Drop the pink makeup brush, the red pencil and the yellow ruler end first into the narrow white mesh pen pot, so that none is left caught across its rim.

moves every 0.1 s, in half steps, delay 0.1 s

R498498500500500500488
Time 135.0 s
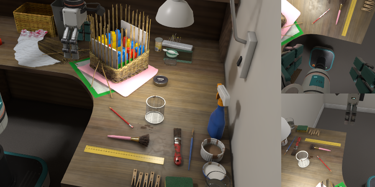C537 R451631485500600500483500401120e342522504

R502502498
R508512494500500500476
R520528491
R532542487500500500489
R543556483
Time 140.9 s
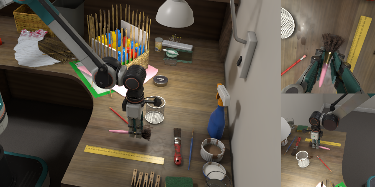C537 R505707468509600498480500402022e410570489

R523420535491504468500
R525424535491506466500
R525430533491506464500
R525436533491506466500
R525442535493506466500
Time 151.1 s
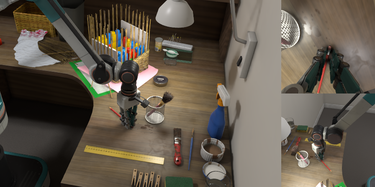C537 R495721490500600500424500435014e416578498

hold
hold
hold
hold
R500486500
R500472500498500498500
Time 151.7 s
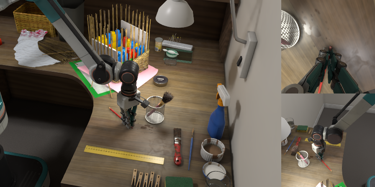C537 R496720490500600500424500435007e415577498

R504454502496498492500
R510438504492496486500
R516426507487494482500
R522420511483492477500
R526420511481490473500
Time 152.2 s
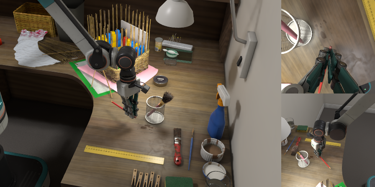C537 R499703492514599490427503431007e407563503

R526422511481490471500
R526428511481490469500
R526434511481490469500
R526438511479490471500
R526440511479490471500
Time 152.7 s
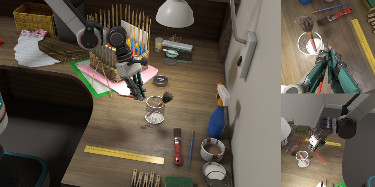C537 R508683496543586474437508423007e397552509

R526444511481490469500
R526448511481490469500
R526454511479490471500
R526458511479490471500
R526462511481490471500
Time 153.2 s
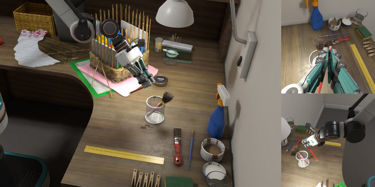C537 R515671499565568465446508416007e394548513

R526464511481490471500
R526470511481490471500
R526474513481490471500
R524478513479490471500
R524482511481490471500
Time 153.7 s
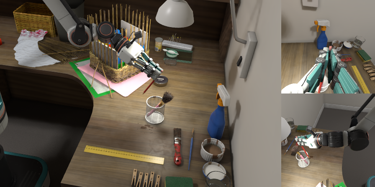C537 R523663503583541462457504410007e398553517

R522486509483492473500
R518490509485494477500
R512492506489494484500
R506494502494496490500
R500496500
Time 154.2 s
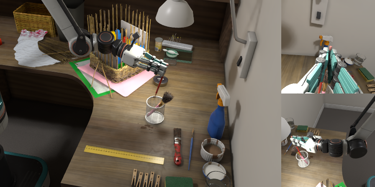C537 R527661505591520464463501407007e404560518

hold
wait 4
R498496496
hold
hold
hold
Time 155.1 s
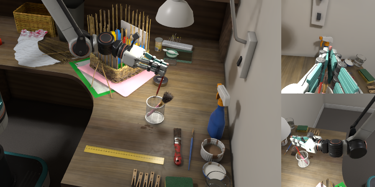C537 R527661505591520464463501407007e404561518

R494502498
R492508498
R492520500500502500500
R494532500
R496546500
R496554498502500502500
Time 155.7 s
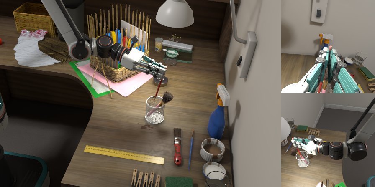C537 R526669505591520463462501407007e409567519

R498558498502500504500
R498558498
R498552498502500502500
R498544498502500502500
R498530498
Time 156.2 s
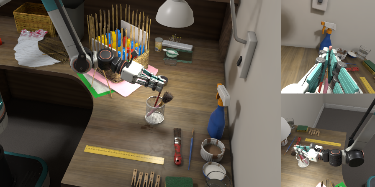C537 R526684505590522463462501407007e416579520

R498518500500500502515
hold
hold
R498496498
hold
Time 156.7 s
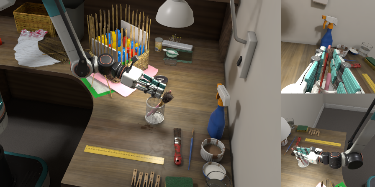C537 R526688505590523463462500407022e416581520

hold
R488490502
R478482505502500500504
R468478505502500504500
R462476499502500508508
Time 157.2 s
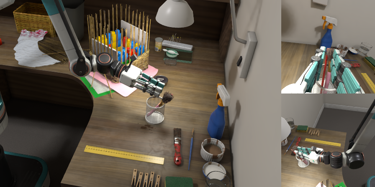C537 R523686506590524464462501407023e414577521

R460478485504498514500
R465484471507498522504
R475494455509496528500
R484502447509494530503
R486506444509494532500
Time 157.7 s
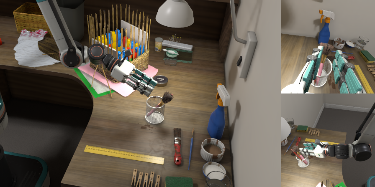C537 R515683499584543468465499406037e406562513

R484508441509496534504
R484510443509496534500
R484512443509494532503
R484512443509494532500
R484514441509494532504
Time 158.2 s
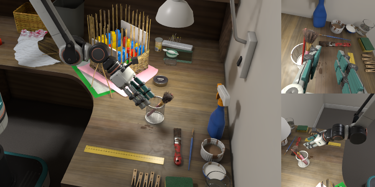C537 R510687482565572477471496404045e400555501

R486516444509496532500
R486518444511496534500
R484522441509496534500
R484524441509496532503
R484524443509496532500
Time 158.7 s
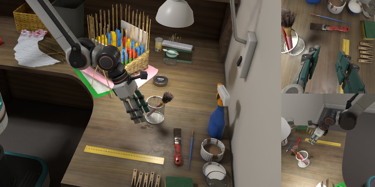C537 R507693466540591488476497403052e401558491

R484526443509494534500
R484528443509494532500
R484530443509496532500
R486536450507496530500
R489542458505496524500
